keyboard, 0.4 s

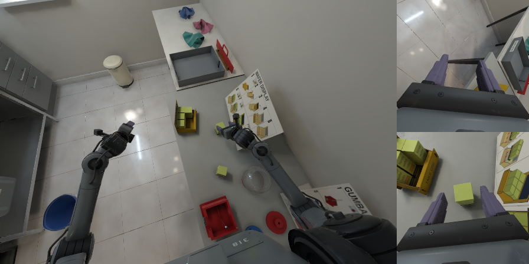R 152 698 343, -25 71 66, 93 0 36, 68. L -370 635 297, -22 71 68, 53 -50 69, 58. Base. Camera 1616, 0 92 40, 100 0 0

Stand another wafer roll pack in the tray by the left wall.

R> a8 f31 w21 x30
